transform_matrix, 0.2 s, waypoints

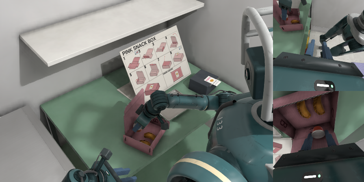R 498 -41 885, 43 11 -90, -25 97 -1, 42. L 303 200 988, -14 -81 -57, -98 17 0, 26. Base. Camera -37 512 1727, 54 -55 -64, -71 -70 0
right matrix: -0.868 -0.254 0.427 0.498 -0.230 0.967 0.106 -0.041 -0.440 -0.006 -0.898 0.885; gripper: 0.042
left matrix: -0.103 -0.985 -0.140 0.303 -0.563 0.174 -0.808 0.200 0.820 -0.005 -0.573 0.988; gripper: 0.026
base: 0.000 0.000 0.000

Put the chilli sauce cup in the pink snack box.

right matrix: -0.867 -0.258 0.426 0.499 -0.232 0.966 0.111 -0.032 -0.441 -0.003 -0.898 0.853; gripper: 0.038
left matrix: -0.104 -0.985 -0.140 0.303 -0.563 0.174 -0.808 0.200 0.820 -0.005 -0.572 0.988
